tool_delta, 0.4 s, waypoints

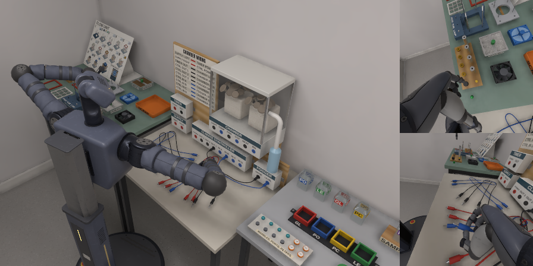R -76 1267 1239, -41 90 -16, -39 -1 92, 0, tips 18 36 105, 19 58 107, 7 45 62, -10 43 56, -22 42 51. L -541 1076 1657, 51 85 -10, 75 -50 -44, 72, tips 15 12 123, 16 -106 124, 6 -44 74, -10 -40 66, -21 -39 60. Base. Camera 2133, 1 61 79, 100 -1 0

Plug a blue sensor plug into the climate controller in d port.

R469502484523499454500t503523484i506476483m500500500r500500500l501499500 L500500500500500500499t500500500i500500500m500500500r500500499l499500501
